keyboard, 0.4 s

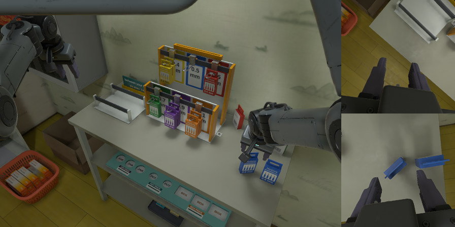R 278 612 515, 17 94 30, 86 1 -51, 62. L -365 432 729, 1 94 34, 100 0 -2, 40. Base. Camera 753, -1 65 76, 100 1 0

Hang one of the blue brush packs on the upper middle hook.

R> d58 f4 s28 i3 l2
